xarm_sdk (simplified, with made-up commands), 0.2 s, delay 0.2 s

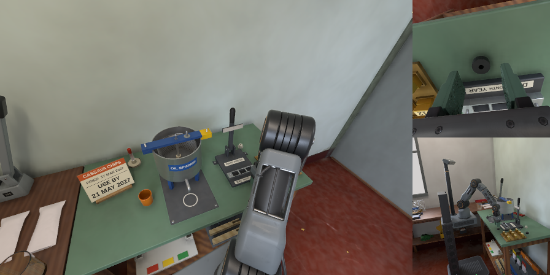R 342 -320 63, 0 0 -100, 7 100 0, 52. Base. Head -27 40. Camera 16 128 749, 68 -35 -64, -45 -89 0
arm.set_servo_cartesian([342.2, -319.6, 63.2, 180.0, 0.0, 175.9])
arm.set_gripper_position(472)
base.move(0.0, 0.0, 0.0)
head.move(-27.0, 40.0)

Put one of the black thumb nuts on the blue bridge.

arm.set_servo_cartesian([344.9, -320.2, 57.3, 180.2, 0.0, 176.0])
base.move(0.1, 0.0, 0.0)
